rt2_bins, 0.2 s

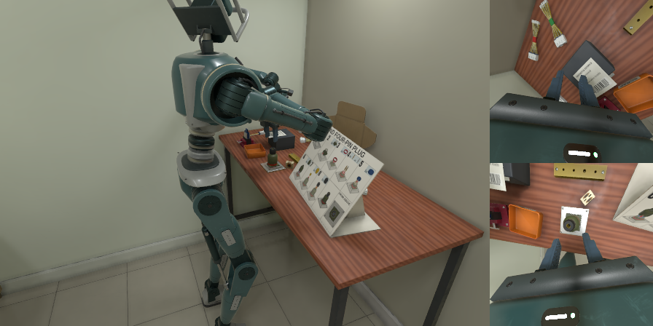R 306 101 169, 16 18 -97, 37 -92 -11, 42. L 470 337 181, 38 10 -92, -82 -41 -39, 30. Base. Camera -174 -1050 674, 26 85 -46, 95 -31 -3

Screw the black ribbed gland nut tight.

0 126 124 133 131 120 143 158 128 128 128 128 128 128 185 128 128 128
